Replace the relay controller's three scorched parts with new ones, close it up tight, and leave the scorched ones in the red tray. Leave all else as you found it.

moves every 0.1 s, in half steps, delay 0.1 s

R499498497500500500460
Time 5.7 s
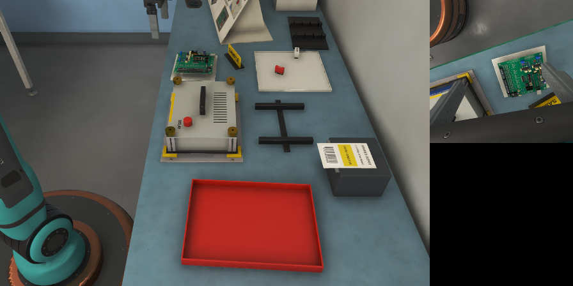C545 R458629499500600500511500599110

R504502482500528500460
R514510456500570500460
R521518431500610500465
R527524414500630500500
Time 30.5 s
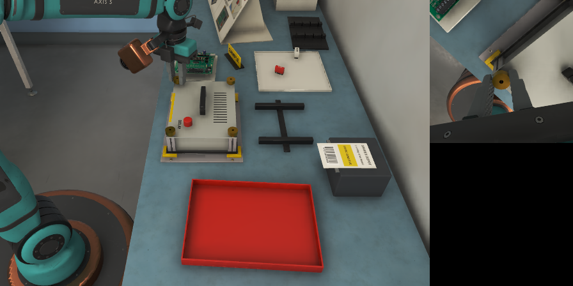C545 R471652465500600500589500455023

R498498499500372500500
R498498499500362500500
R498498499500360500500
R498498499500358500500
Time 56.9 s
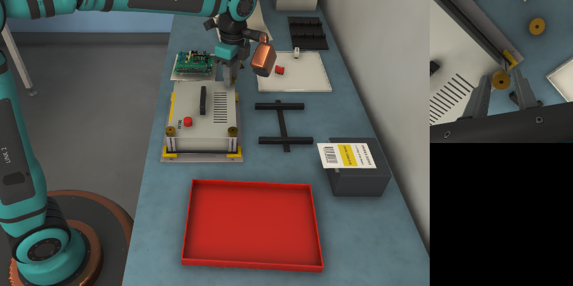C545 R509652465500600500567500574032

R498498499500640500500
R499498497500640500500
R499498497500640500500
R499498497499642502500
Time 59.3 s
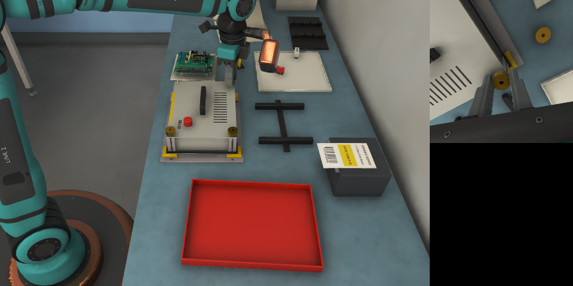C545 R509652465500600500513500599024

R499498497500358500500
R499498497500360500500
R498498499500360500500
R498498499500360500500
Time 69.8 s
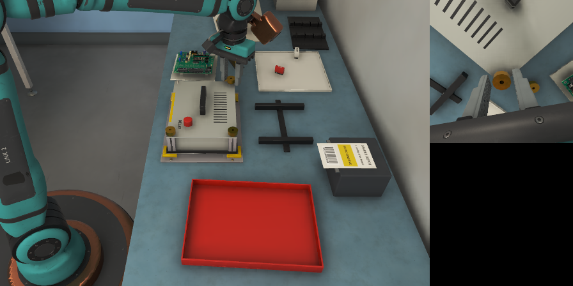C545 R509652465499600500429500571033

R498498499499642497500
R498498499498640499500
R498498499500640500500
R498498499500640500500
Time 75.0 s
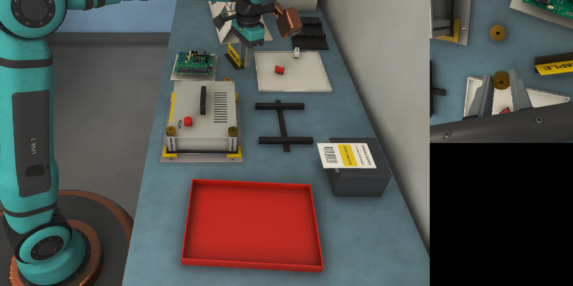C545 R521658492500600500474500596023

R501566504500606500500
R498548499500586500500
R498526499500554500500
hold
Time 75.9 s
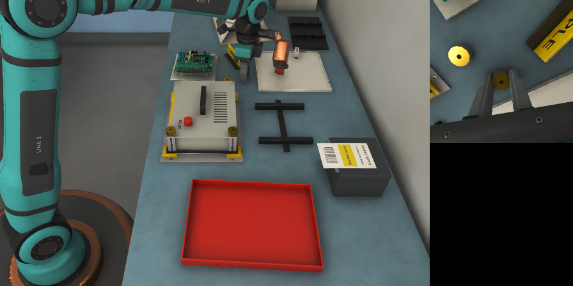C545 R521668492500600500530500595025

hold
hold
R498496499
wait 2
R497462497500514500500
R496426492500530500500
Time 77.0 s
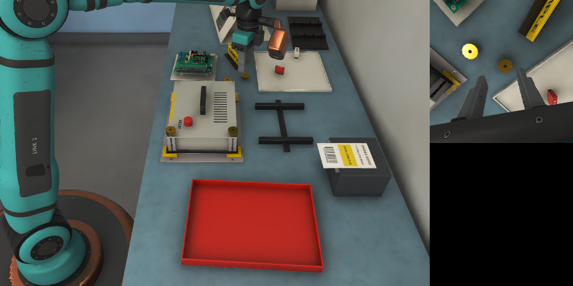C545 R520652488500600500557500582042

R480428378500592500500
R477448364500592500500
R476468355500592500500
R474482350499590502500
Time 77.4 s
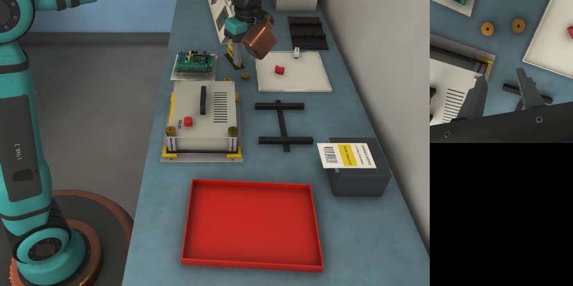C545 R518640469500600501591500542042

R472492347497590501500
R473496346497590501500
R473498346497590501500
R475500346500592500500
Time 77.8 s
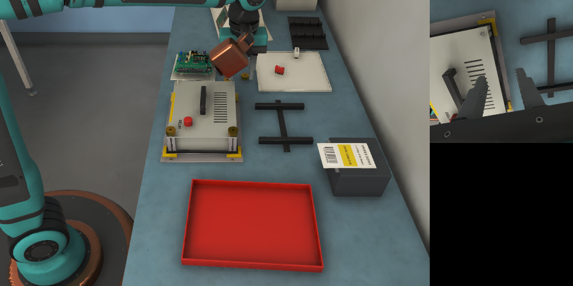C545 R514639447500600501600500497042

R475506351500592500500
R476518360498592499500
R480542386497590501500
R485564418497586501500
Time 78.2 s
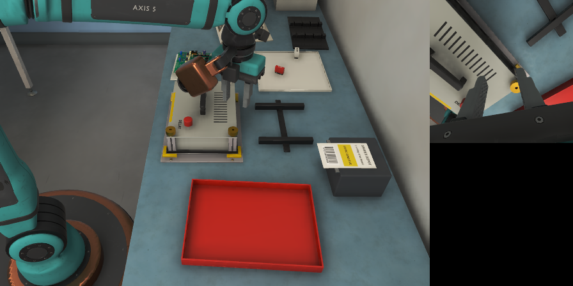C545 R510640420500600501581500441042

R491570454499568502500
R495560479498546499500
R498538495500524500500
R498518499
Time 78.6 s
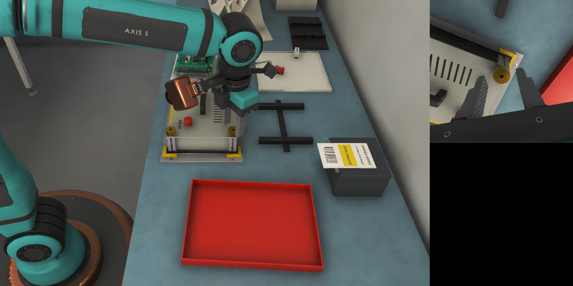C545 R508651412500600500554500416042

hold
hold
hold
R498496499500500500460
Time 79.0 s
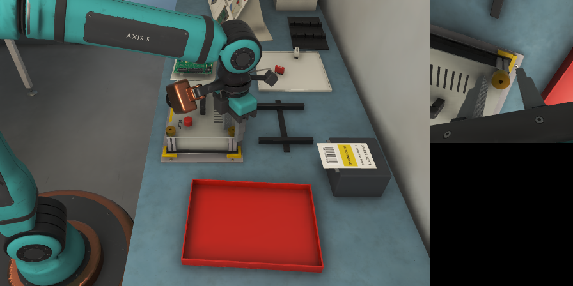C545 R508653412500600501552501414042

R498496499500500500460
R498498499500500500467
hold
R498498499500480500500
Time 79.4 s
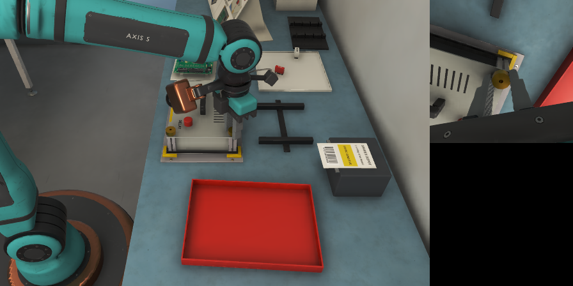C545 R508653412500600501552501414024

R500498500500446500500
R500498500500408500500
R500498500498382499500
R500498500500366500500
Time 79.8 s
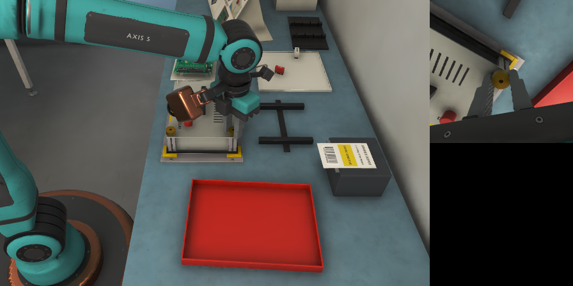C545 R508653412500600500581501442024

R499498502500360500500
R499498502501358498500
R499498502501358498500
R497498501501358498500
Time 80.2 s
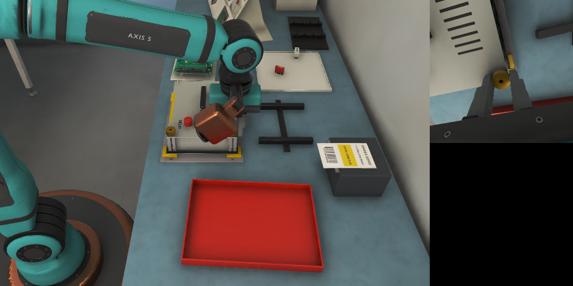C545 R509653412499600500598501518024

R497498501501358498500
R497496501501358498500
R497496501501358498500
R497496501501358498500
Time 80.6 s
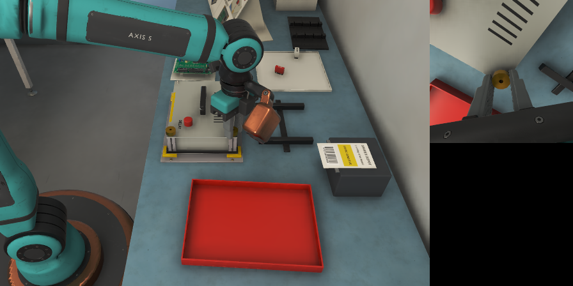C545 R509653412500600500554501584024

R496496501500358500500
R496496501502358501500
R496496501502358501500
R496496499502358501500
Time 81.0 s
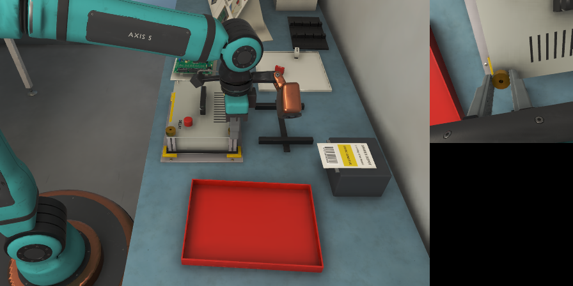C545 R509653412500600499476501597024

R496496499502358501500
R496496499502358501500
R496496499502358501500
R496496499502358501500
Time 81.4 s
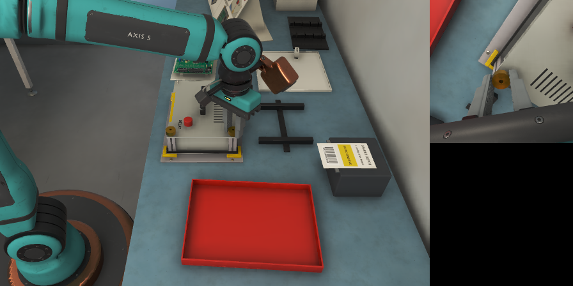C545 R509653413500600500413501550024

R497496497500358500500
R497496497499358502500
R499496497499360502500
R499496497499360502500
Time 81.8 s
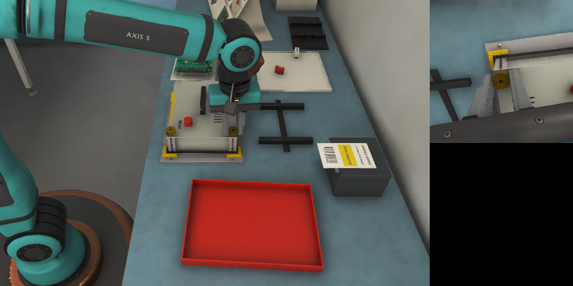C545 R509653413501600500402501481024

R499496497499358502500
R499496497499358502500
R499496497499358502500
R501496498499368502500
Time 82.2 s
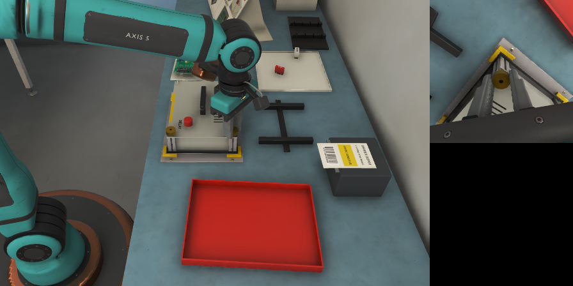C545 R508653413500600500446501416024

R501496498498408499500
R501496498498450499500
hold
hold
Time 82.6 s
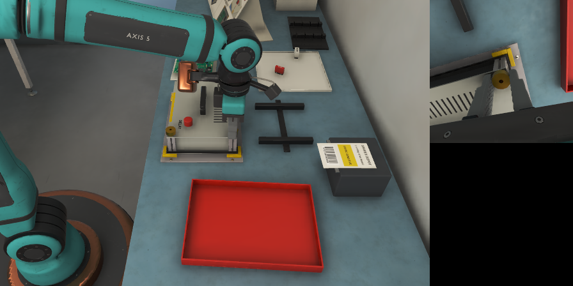C545 R508653412500600501494501400024

hold
R501496498498506499510
R501496498498536499509
R500496500498572499500
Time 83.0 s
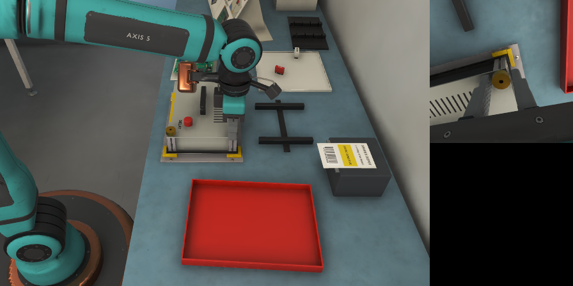C545 R509652412500600500490500400033

R498498499500608500500
R498498499500628500500
R498498499500638500500
R498498499500640500500
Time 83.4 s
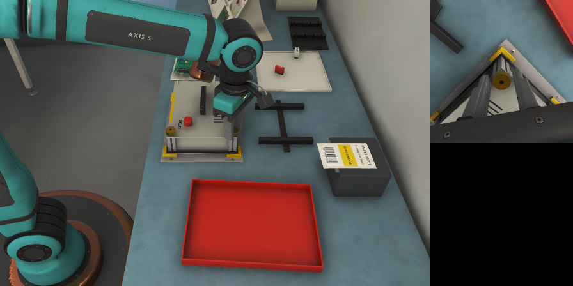C545 R509652412500600500431500428033

R496498499501640498500
R496498499501640498500
R496498499501642498500
R498498499500642500500
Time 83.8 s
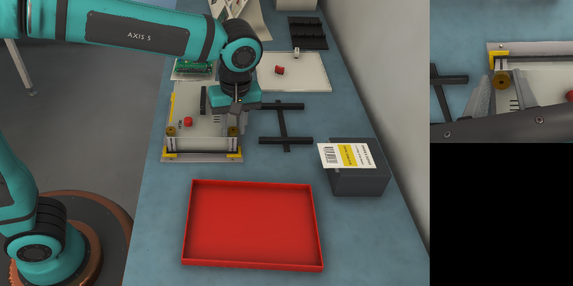C545 R508652412500600500400500500033

R498498499500642500500
R498498499500640500500
R498496499500640500500
R498496499498640499500
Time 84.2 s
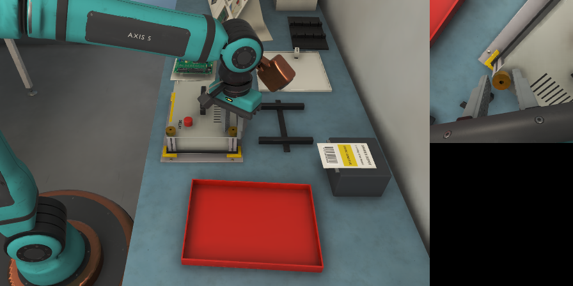C545 R509652412499600500425499566033

R498496499498642499500
R498498499498642499500
R498498499500642500500
R498498499500640500500
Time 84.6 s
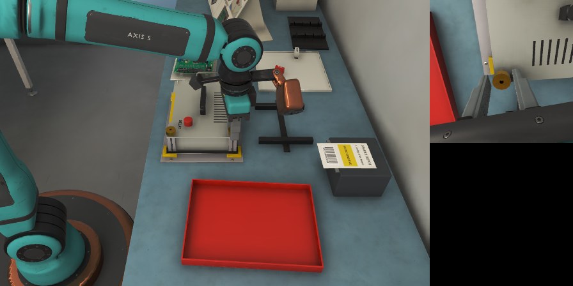C545 R508652412500600500506500600033

R498498499500640500500
R498498499498640499500
R498498499498642499500
R500498500498642499500
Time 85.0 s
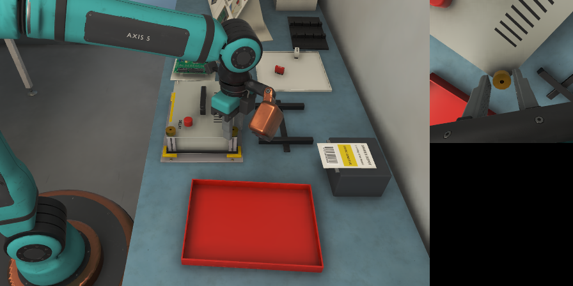C545 R508652412500600500577500564033

R500498500500642500500
R500498500500640500500
R498498499500640500500
R498498499500640500500
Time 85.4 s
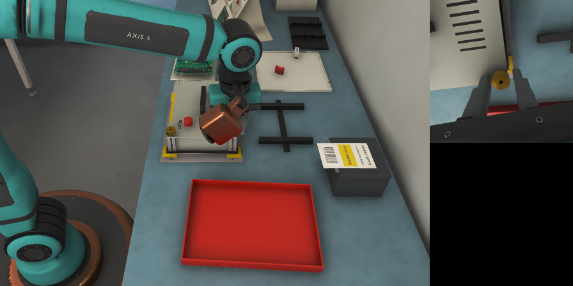C545 R509652412500600500599499489033

R498498499502640501500
R498498499502640501500
R498498499502614501500
R498496499500570500500
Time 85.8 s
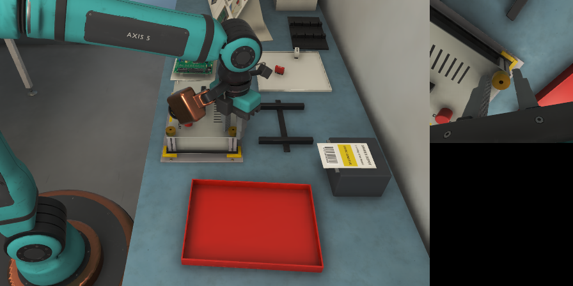C545 R509652412500600500562500422033

hold
hold
R498498499
hold
R498498499502492501468
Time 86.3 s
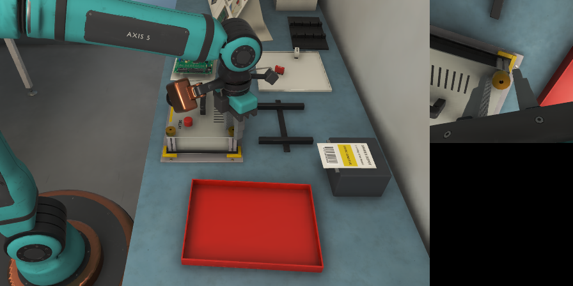C545 R509652412500600500552500414033

R498498499500460500500
R498498499500424500500
R498498499500390500500
R498498499500372500500
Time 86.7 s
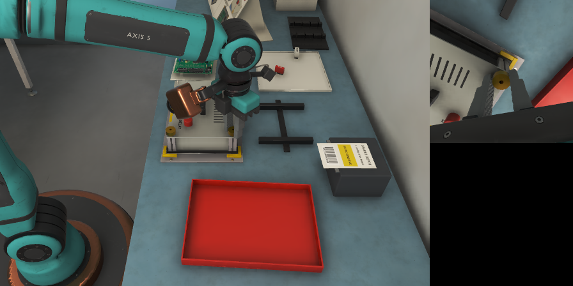C545 R509652412500600500577500436023

R498498499500362500500
R498498499500360500500
R498498499500360500500
R498498499500360500500
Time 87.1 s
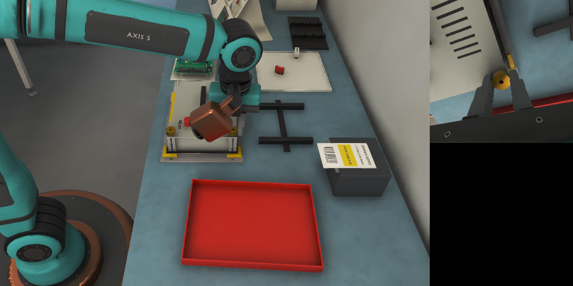C545 R509652412500600500599500510023

R498498499500358500500
R498498499500358500500
R498498499500358500500
R498498499500360500500
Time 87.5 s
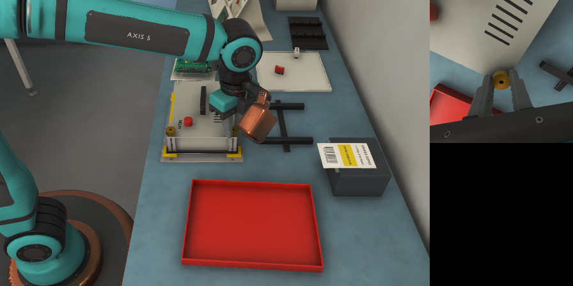C545 R509652412500600500561500580023

R498498499500360500500
R498498499500360500500
R498498499500358500500
R498498499500358500500
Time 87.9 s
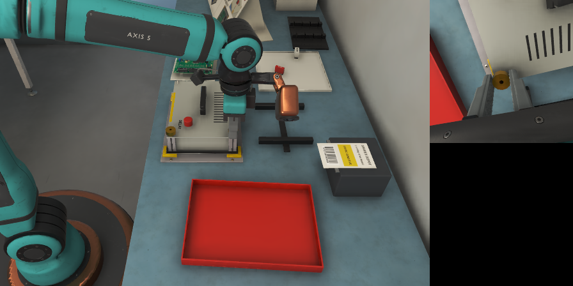C545 R508652412500600500495500600023

R498498499500358500500
R498498499500360500500
R498498499500360500500
R498498499500360500500
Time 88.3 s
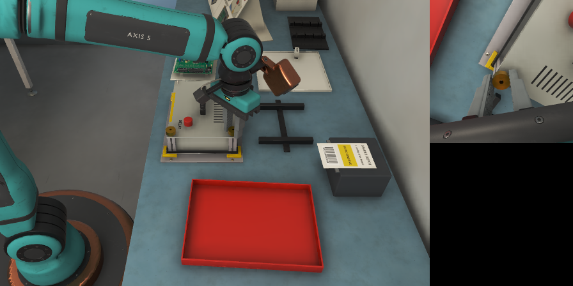C545 R509652412500600500418500557023

R498498499500358500500
R498498499500358500500
R498498499500358500500
R498496499500358500500
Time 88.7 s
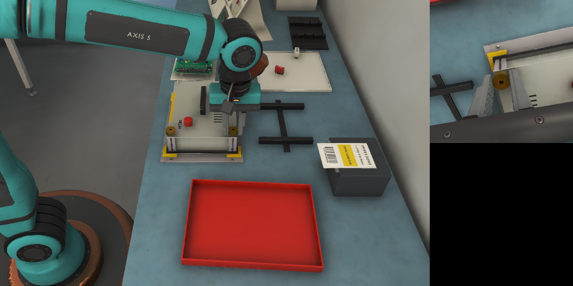C545 R509652412500600500402500479023

R498496499500360500500
R498496499502360501500
R498496499502360501500
R498496499502360501500
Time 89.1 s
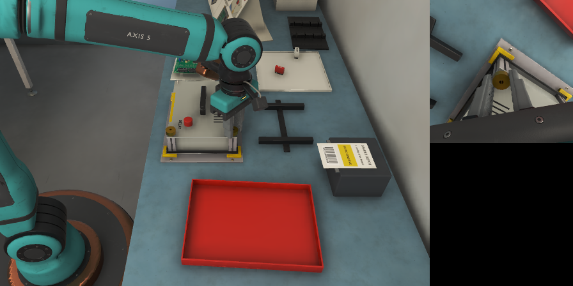C545 R509652412500600500439500420023

R498496499500390500500
R498496499500434500500
hold
hold
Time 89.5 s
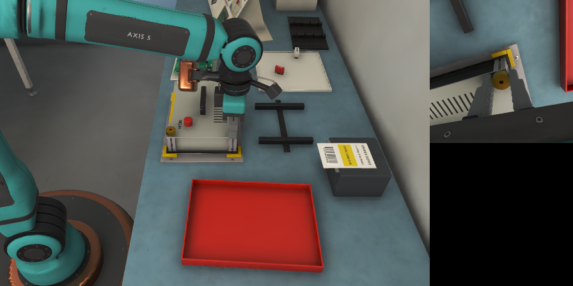C545 R509652412500600500494500400023

hold
R498498499500536500510
R498498499500574500509
R498498499500610500500
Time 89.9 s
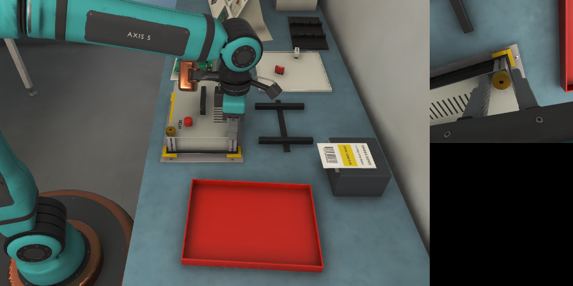C545 R509652412500600500486500401033

R498498499500628500500
R498498499500636500500
R498498499501640498500
R498498499501642498500
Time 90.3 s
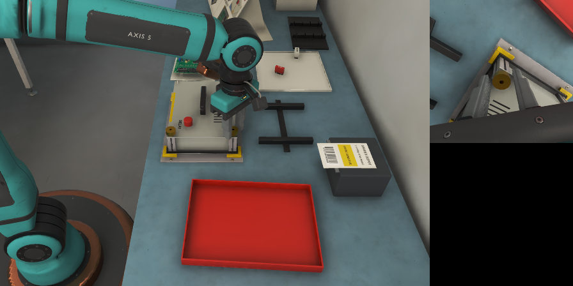C545 R509652412500600500418499443032

R498498499501642498500
R498498499500642500500
R498498499500640500500
R498498499500640500500
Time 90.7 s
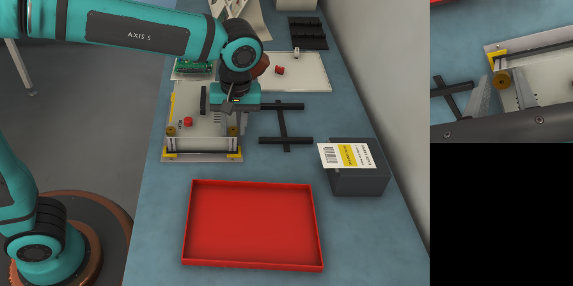C545 R509652412500600500401500511032

R496498499501640498500
R496498499499642497500
R498498499498642499500
R498496499500642500500
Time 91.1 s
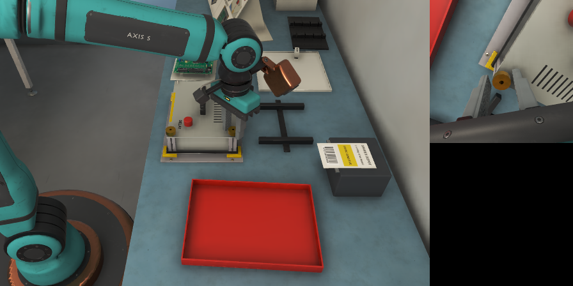C545 R508652412500600500448500585032

R500498500500640500500
R498498499500640500500
R498498499498640499500
R498498499498642499500
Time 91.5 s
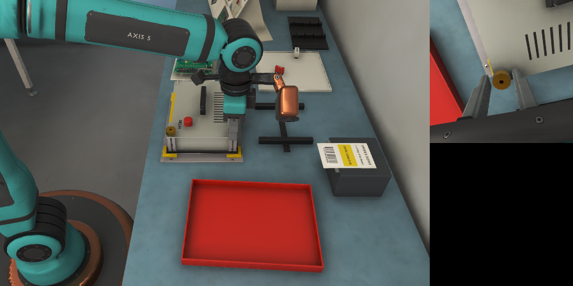C545 R509652412500600500516500599032

R498498499498642499500
R498498499500642500500
R498498499500640500500
R498498499500640500500
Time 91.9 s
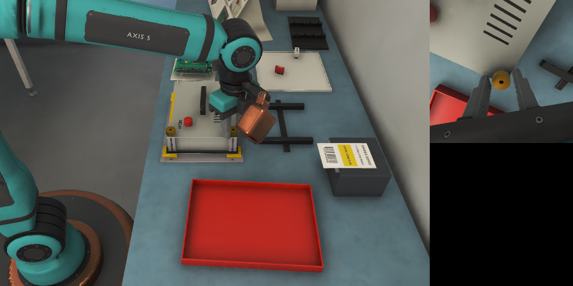C545 R509652412500600500583500556032

R498498499500640500500
R498498499500640500500
R498498499500642500500
R498498499500642500500
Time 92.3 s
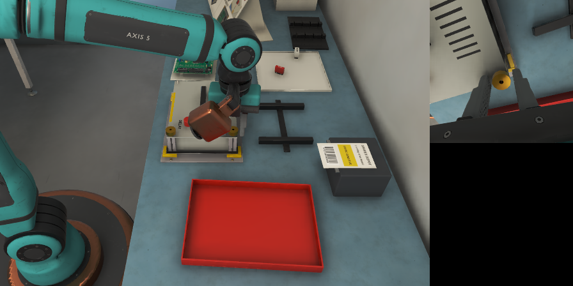C545 R509652412500600500598500479032

R498498499502640501500
R498498499502612501500
R498498499502568501500
hold
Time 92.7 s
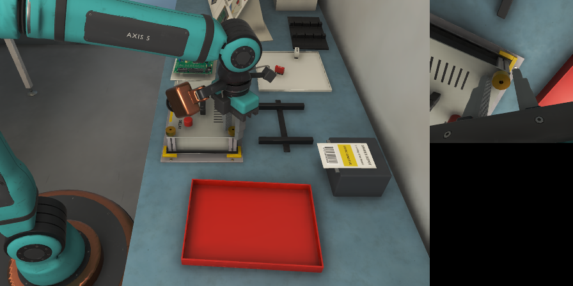C545 R509652412500600500557500418032

hold
hold
R498496499500494500468
R498496499500464500500
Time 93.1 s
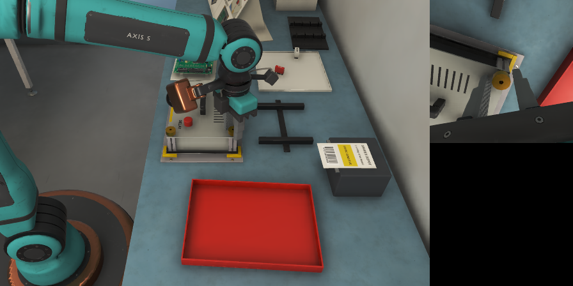C545 R509652412500600500552500415024

R498498499500428500500
R498498499500394500500
R498498499500374500500
R498496499500364500500
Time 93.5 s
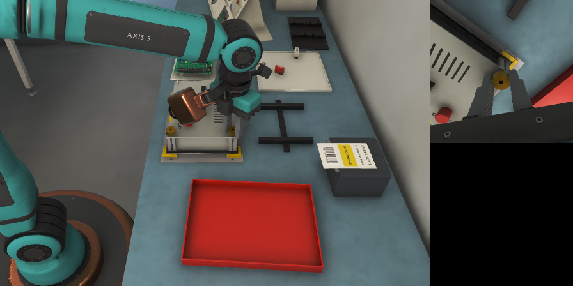C545 R509652412500600500582500442023

R498496499500360500500
R498496499500358500500
R498496499500358500500
R498496499500358500500
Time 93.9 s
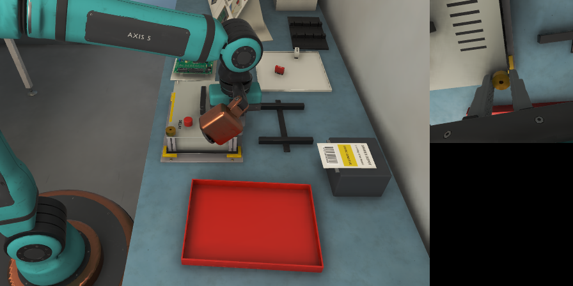C545 R509652412500600500596500529023

R498496499500360500500
R498496499500360500500
R498496499500360500500
R498496499500358500500
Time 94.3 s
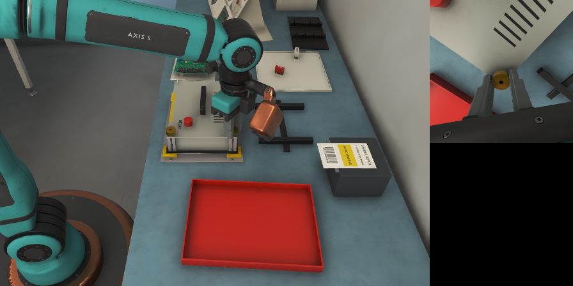C545 R509652412500600500546500589023

R498496499500358500500
R498496499500358500500
R498496499500360500500
R498496499500360500500
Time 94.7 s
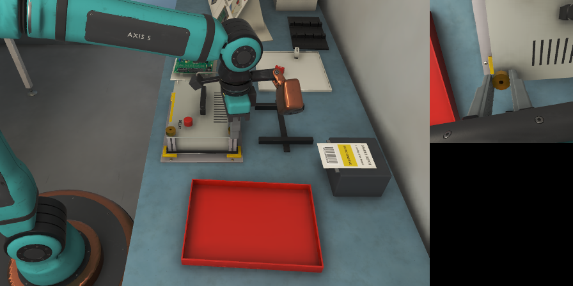C545 R509652412500600500476500597023

R498496499500360500500
R498496499500358500500
R498496499500358500500
R498496499500358500500
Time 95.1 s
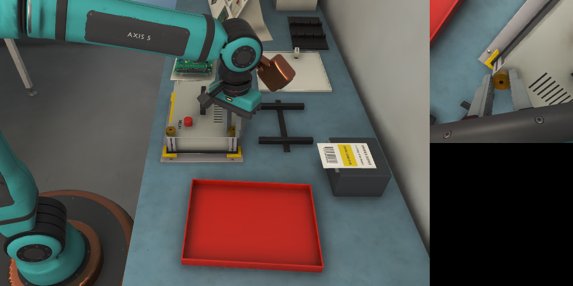C545 R509652412500600500409500540023

R498496499500360500500
R498496499500360500500
R498496499500360500500
R498496499500358500500
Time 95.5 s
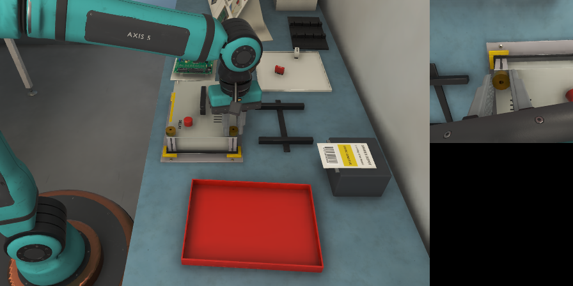C545 R509652412500600500408500462023

R498496499500358500500
R498496499500358500500
R498496499502360501500
R498496499502388501500
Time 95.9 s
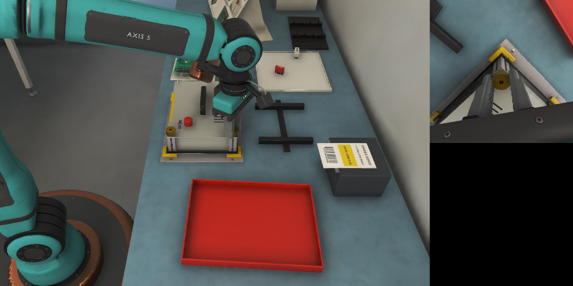C545 R509652412500600500465500407023

R498496499502430501500
hold
hold
hold
